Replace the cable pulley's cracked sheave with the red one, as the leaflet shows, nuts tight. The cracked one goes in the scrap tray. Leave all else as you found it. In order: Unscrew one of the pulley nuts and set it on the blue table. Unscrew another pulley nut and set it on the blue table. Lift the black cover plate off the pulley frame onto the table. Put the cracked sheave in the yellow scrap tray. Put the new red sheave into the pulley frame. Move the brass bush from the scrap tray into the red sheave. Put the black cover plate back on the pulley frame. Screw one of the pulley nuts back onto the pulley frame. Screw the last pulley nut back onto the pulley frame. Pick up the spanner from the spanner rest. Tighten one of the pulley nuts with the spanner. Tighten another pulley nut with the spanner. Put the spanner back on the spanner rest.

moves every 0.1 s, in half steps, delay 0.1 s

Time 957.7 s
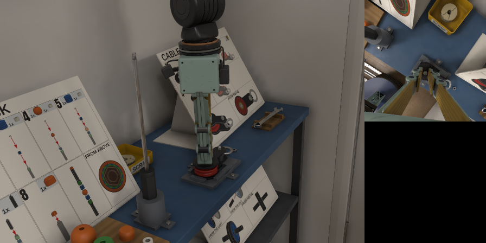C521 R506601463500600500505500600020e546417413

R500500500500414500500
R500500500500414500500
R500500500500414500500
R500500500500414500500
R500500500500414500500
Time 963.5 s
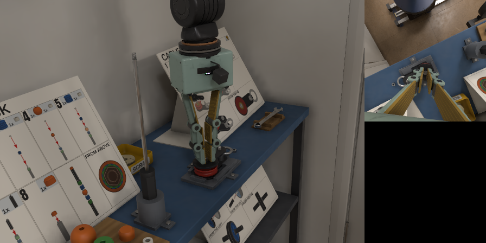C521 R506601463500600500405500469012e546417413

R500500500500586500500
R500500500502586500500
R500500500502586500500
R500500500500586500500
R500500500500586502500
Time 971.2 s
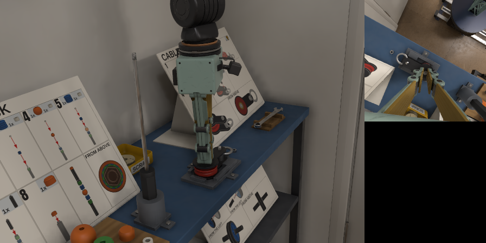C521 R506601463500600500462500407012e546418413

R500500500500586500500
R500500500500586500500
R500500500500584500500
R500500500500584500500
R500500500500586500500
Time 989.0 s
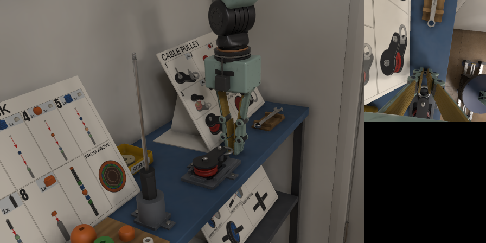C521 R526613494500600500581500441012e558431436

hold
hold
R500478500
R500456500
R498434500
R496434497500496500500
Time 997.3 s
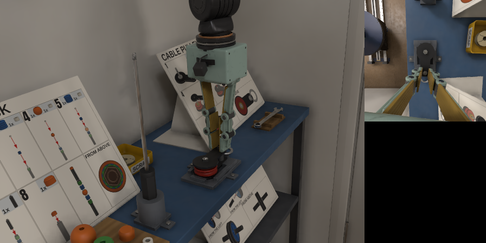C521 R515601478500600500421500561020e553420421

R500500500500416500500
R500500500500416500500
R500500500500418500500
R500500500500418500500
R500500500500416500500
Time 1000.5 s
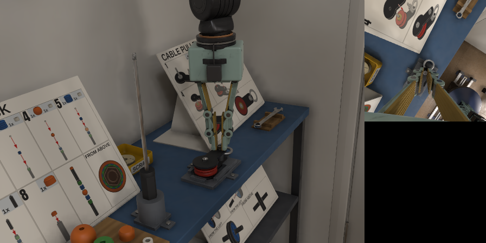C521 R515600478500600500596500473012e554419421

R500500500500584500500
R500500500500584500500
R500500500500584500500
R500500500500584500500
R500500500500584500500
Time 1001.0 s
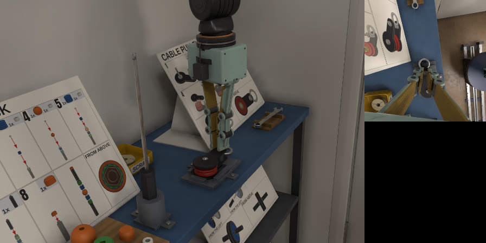C521 R515601478500600500557500418012e554419421

R500500500500584500500
R500500500500584500500
R500500500500582500500
R500500500500584500500
R500500500500584500500
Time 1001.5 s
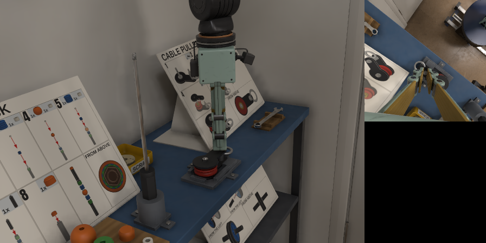C521 R515601478500600500486500401012e553420421

R500500500500584500500
R500500500500584500500
R500500500500584500500
R500500500500584500500
R500500500500584500500
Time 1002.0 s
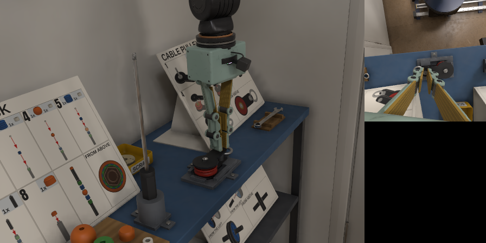C521 R515601478500600500417500445012e553420421

R500500500500584500500
R500500500500584500500
R500500500500584500500
R500500500500584500500
R500500500500584500500
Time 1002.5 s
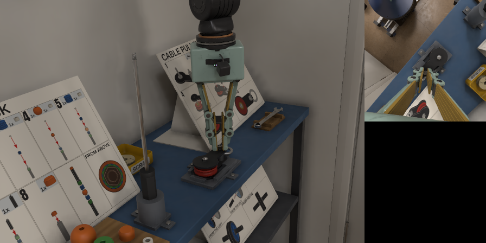C521 R515601478500600500401500517012e554420421

R500500500500584500500
R500500500500584500500
R500500500500584500500
R500500500500584500500
R500500500500584500500
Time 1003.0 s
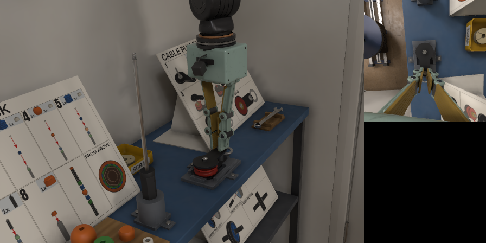C521 R515601478500600500434500575012e554420421

R500500500500584500500
R500500500500584500500
R500500500500584500500
R500500500500584500500
R500500500500584500500
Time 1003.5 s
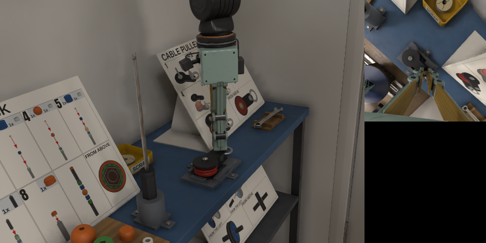C521 R515601478500600500512500599012e554420421

R500500500500584500500
R500500500500586500500
R500500500500570500510
R500500500500540500508
R500500500500516500500
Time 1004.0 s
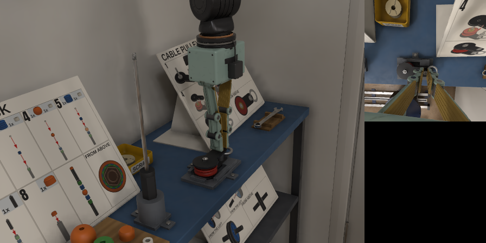C521 R515601478500600500567500574012e554420421

hold
hold
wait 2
R500500500500466500500
R500500500500432500500
R500500500500416500500
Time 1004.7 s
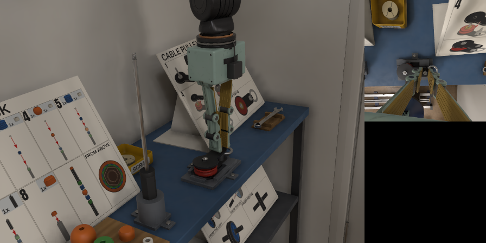C521 R515601478500600500564500577020e554420421

R500500500500414500500
R500500500500414500500
R500500500500416500500
R500500500500416500500
R500500500500416500500
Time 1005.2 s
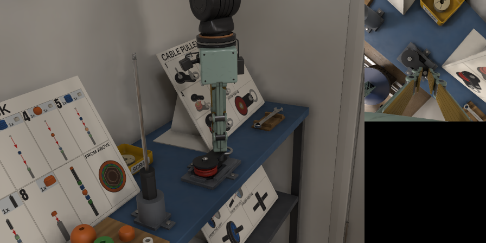C521 R515601478500600500493500600020e554420421

R500500500500416500500
R500500500500416500500
R500500500500416500500
R500500500500418500500
R500500500500418500500
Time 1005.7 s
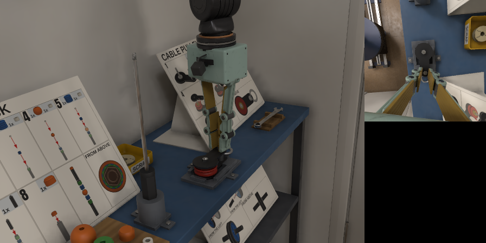C521 R515601478500600500426500567020e554420421

R500500500500416500500
R500500500500416500500
R500500500500416500500
R500500500500416500500
R500500500500416500500
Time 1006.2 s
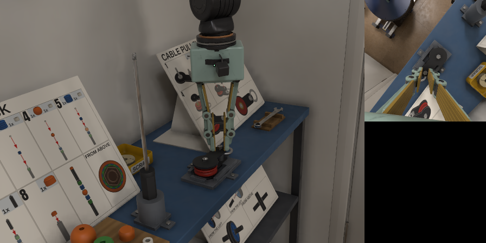C521 R515601478500600500400500491020e554420421

R500500500500416500500
R500500500500416500500
R500500500500416500500
R500500500500416500500
R500500500500416500500
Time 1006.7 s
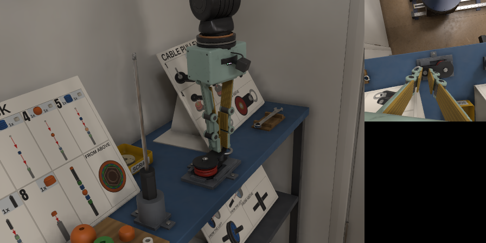C521 R515601478500600500434500425020e554420421

R500500500500416500500
R500500500500416500500
R500500500500416500500
R500500500500416500500
R500500500500418500500
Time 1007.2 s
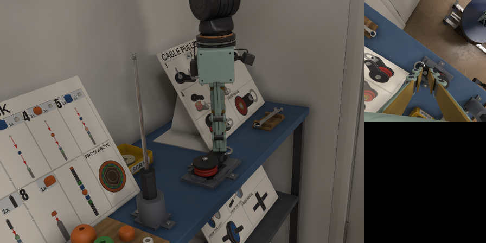C521 R515601478500600500504500400020e554420421

R500500500500416500500
R500500500500416500500
R500500500500416500500
R500500500500416500500
R500500500500416500500
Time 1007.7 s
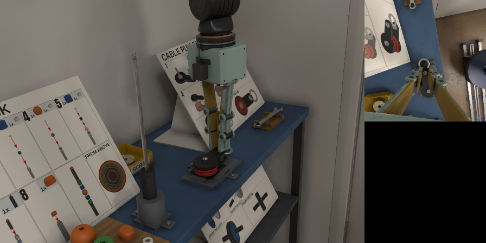C521 R515601478500600500566500425020e553420421

R500500500500414500500
R500500500500430500480
R500500500500460500500
R500500500500486500500
hold
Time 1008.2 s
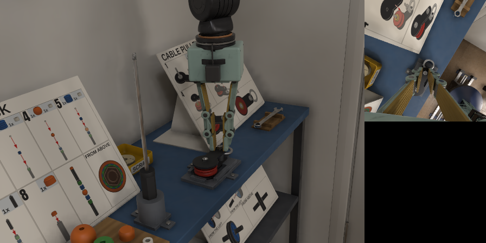C521 R515601478500600500598500478020e553420421

hold
hold
hold
R500500500500532500500
R500500500500566500500
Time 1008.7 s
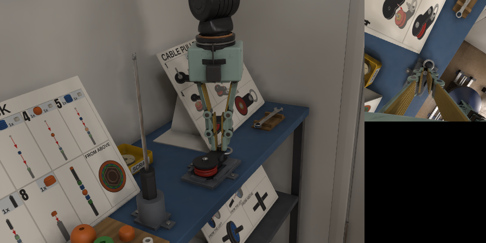C521 R515601478500600500596500472012e553420421

R500500500500584500500
R500500500500584500500
R500500500500584500500
R500500500500584500500
R500500500500584500500
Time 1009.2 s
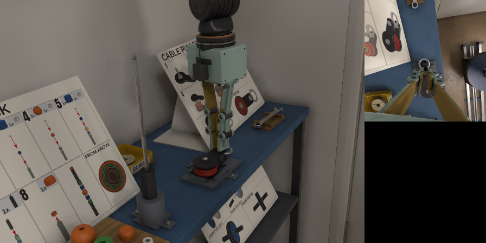C521 R515601478500600500557500418012e553420421

R500500500500584500500
R500500500500584500500
R500500500500584500500
R500500500500584500500
R500500500500582500500
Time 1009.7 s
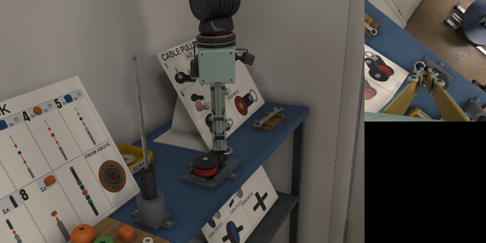C521 R515601478500600500477500403012e554420421

R500500500500584500500
R500500500500584500500
R500500500500584500500
R500500500500582500500
R500500500500584500500
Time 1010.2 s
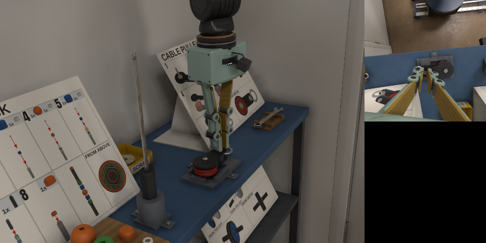C521 R515601478500600500417500444012e554420421

R500500500500584500500
R500500500500584500500
R500500500500584500500
R500500500500584500500
R500500500500584500500
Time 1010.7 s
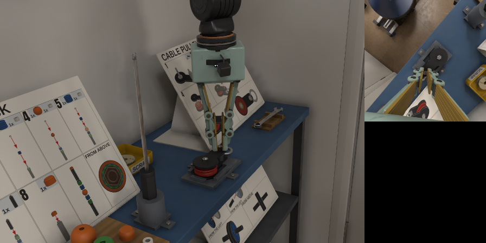C521 R515601478500600500401500517012e554420421

R500500500500584500500
R500500500500584500500
R500500500500584500500
R500500500500584500500
R500500500500582500500
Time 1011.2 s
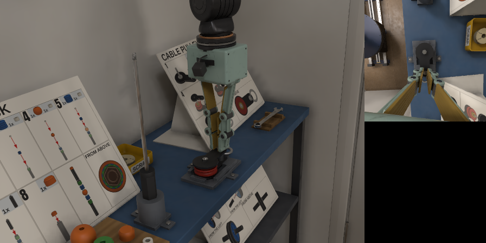C521 R515601478500600500440500580012e553420421

R500500500500582500500
R500500500500584500500
R500500500500584500500
R500500500500584500500
R500500500500584500500
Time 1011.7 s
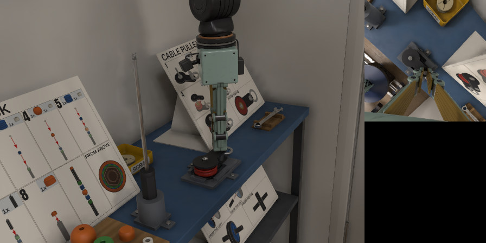C521 R515601478500600500511500599012e553420421

R500500500500586500500
R500500500500586500500
R500500500500568500510
R500500500500540500508
R500500500500516500500
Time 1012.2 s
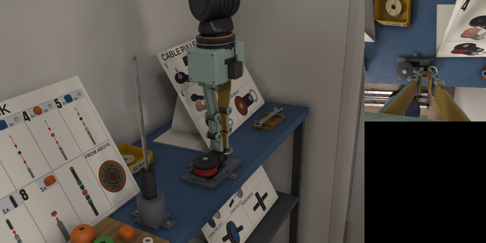C521 R515601478500600500566500575013e553420421

hold
hold
hold
hold
R500500500500466500500
R500500500500432500500
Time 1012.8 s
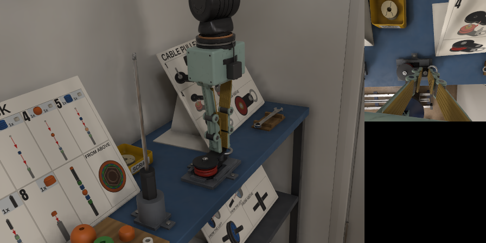C521 R515601478500600500563500578020e553420421

R500500500500416500500
R500500500500416500500
R500500500500416500500
R500500500500416500500
R500500500500416500500
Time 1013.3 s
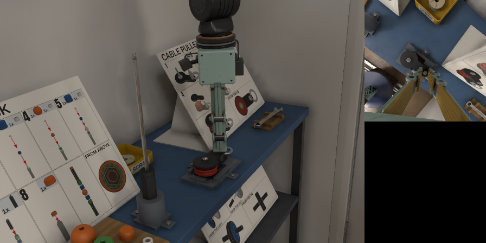C521 R515601478500600500492500600020e553420421

R500500500498416500500
R500500500498416500500
R500502500500416500500
R500500500500416500500
R500500500500416500500
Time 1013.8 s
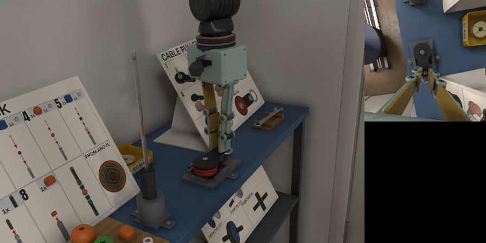C521 R515601478500600500431500572020e553420422

R500500500500416500500
R500500500500416500500
R500500500500416500500
R500500500500416500500
R500500500500416500500
